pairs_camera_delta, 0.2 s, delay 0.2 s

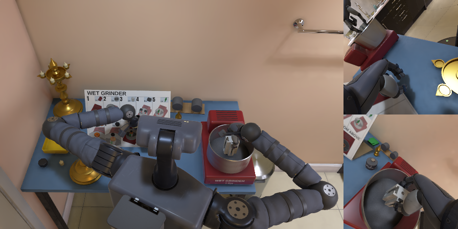R 266 119 1327, -3 67 74, -5 -74 67, 40, tips 14 19 124, 23 74 125, 6 74 125, -10 43 56, -22 42 51. L -111 159 1461, -3 66 75, -94 -27 20, 20, tips 15 -30 124, 24 -65 125, 6 -65 125, -10 -41 66, -22 -39 59. Base. Camera 1254, 3 -67 -75

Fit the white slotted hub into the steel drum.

R: position x=-1 y=+7 z=+6 grip=-14 thumb thumb_x=+1 thumb_y=+21 thumb_z=-5 index index_x=-1 index_y=-11 index_z=-2 middle middle_x=-1 middle_y=-11 middle_z=-3 ring ring_x=+0 ring_y=-1 ring_z=+0 little little_x=+0 little_y=+0 little_z=+0 | L: position x=+0 y=+0 z=+0 grip=+1 thumb thumb_x=+0 thumb_y=+0 thumb_z=+0 middle middle_x=+0 middle_y=+0 middle_z=+0 ring ring_x=+0 ring_y=+0 ring_z=+0 little little_x=+0 little_y=+0 little_z=-1 | base forward=+0 left=+0 turn_left=+0.0
